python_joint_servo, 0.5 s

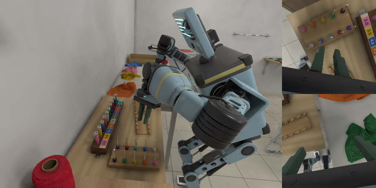R joints 133 59 -66 132 -77 106 -106, 396 -249 227, 26 0 -96, 0 -100 0, 110. L joints 147 59 -97 123 -85 102 -65, 445 306 175, 15 22 -97, 81 -59 -1, 21. Torso joints 346. Base. Camera 429 841 567, 5 -89 -45, -100 -8 4
right.servo_j([2.324, 1.031, -1.158, 2.301, -1.345, 1.859, -1.847])
right.gripper.move(0.110)
left.servo_j([2.562, 1.030, -1.701, 2.140, -1.476, 1.788, -1.127])
left.gripper.move(0.021)
torso.move(0.346)
base.move(0.000, 0.000, 0.000)

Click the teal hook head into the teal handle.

right.servo_j([2.325, 1.031, -1.158, 2.302, -1.344, 1.859, -1.846])
left.servo_j([2.454, 0.989, -1.770, 1.989, -1.517, 1.801, -0.615])
